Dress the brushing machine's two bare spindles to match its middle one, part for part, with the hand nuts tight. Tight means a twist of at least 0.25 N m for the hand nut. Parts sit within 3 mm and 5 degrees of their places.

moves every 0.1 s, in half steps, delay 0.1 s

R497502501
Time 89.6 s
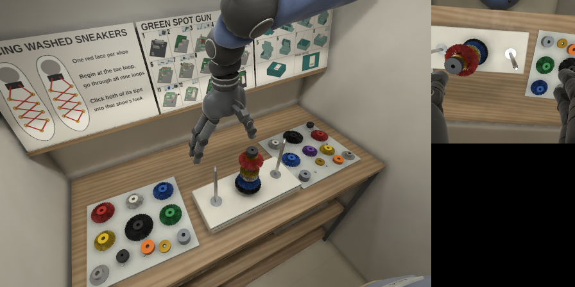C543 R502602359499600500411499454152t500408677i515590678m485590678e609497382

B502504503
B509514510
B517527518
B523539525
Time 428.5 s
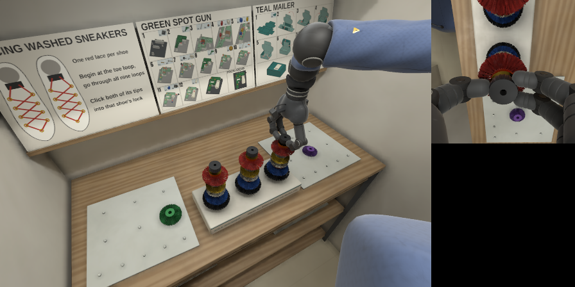C543 R554626388499600500467500594027t500473658i515520659m485525659e647531329

hold
hold
hold
R502502501498508499500t500509495i500496498m500490496e499492490
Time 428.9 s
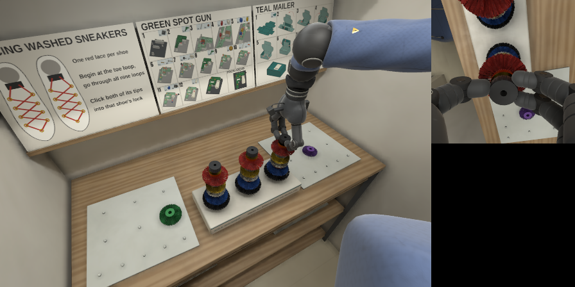C543 R554626388499600500476499597027t500473658i515520659m485525660e646529328

R502500501498516499500t500510495i500495498m500489496e496486486
R499500502500520500500t500511495e497486485
R499500502500518500500e501486487
R500500500500512500500m500490496
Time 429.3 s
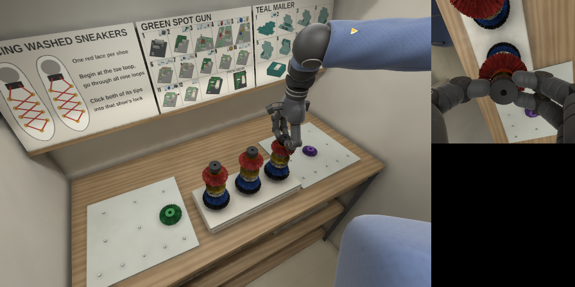C543 R554626388500600500486500599026t500473657i515520659m485524659e645527326

hold
hold
R499498502t500508496i500496498m500492497e499490490
Rt500503499i500498500m500497499e495484484
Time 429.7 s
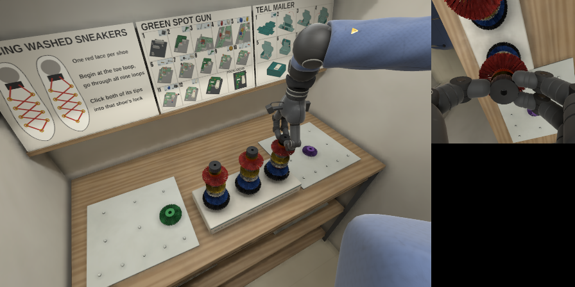C543 R554626388500600500489500599027t500473657i515521659m485524659e645526326

Rt500499500i500501500m500501500
Rt500498500i500502500m500502500
Rt500497500i500503500m500503500
R498500499t500496500i500504500m500504500
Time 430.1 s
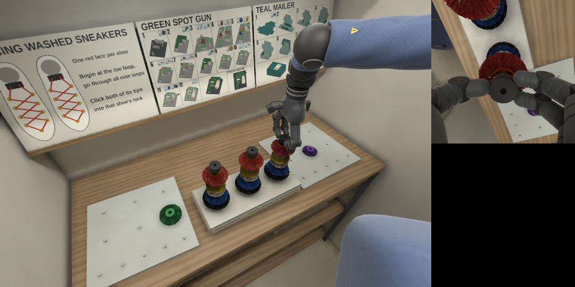C543 R554625388500600500490500599031t500471658i515523660m485526660e643524324

Rt500493500i500511500m500506500
Rt500496500i500509500
Ri500506500
R498490499t500498501i500504501m500504501
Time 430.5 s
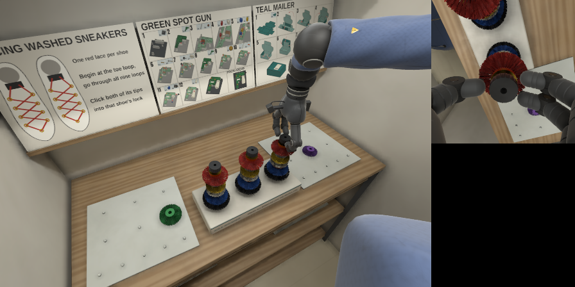C543 R554625388500600500490500600044t500465658i515532660m485531660e643524324

R498472499
R499448493i500502500e496474470
R503426486i500501500m500501500e495464456
R510412474e501460445
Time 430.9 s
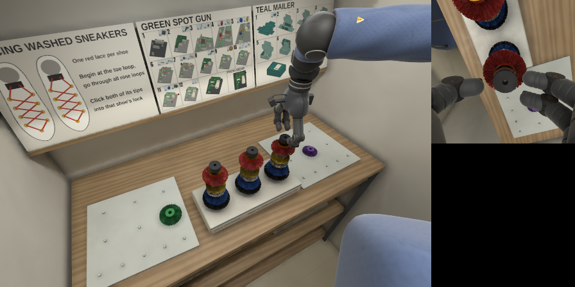C543 R555617387499600500490500599048t500463659i515534660m485534661e643521321

R517414461e511462440
R519430458e510462437
R516450463e502460435
R512472475e498468446
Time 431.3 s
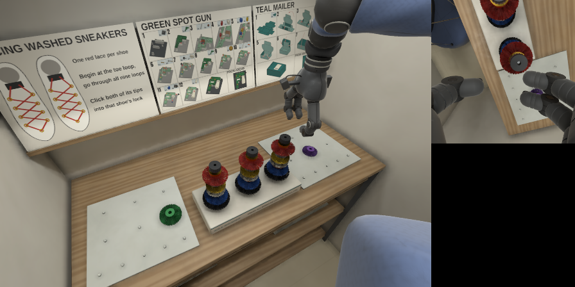C543 R559600379499600501490499599049t500463659i515534660m485534661e644513308

R504488489e500484472
hold
hold
hold
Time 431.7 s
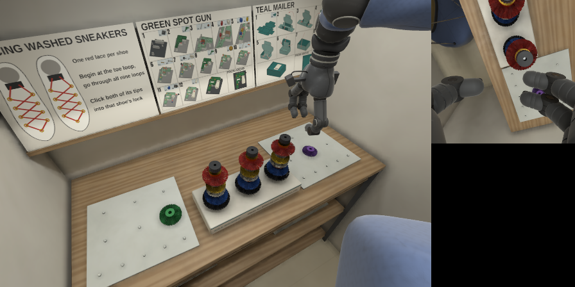C543 R560597377500600500490500599049t500463659i515534660m485534661e643508301

hold
hold
hold
hold
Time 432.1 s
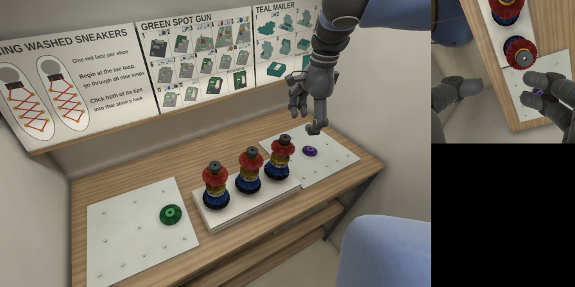C543 R560598377500600500490500599049t500463659i515534660m485534661e643508302

hold
hold
hold
hold
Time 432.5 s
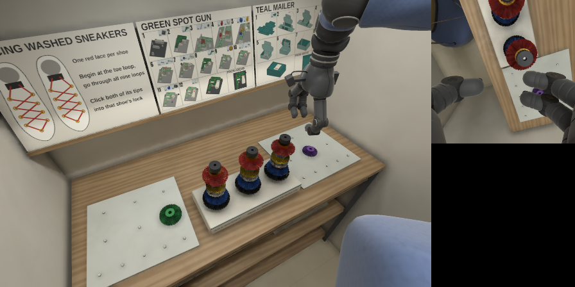C543 R560598377500600500490500599049t500463659i515534660m485534661e643508302

done
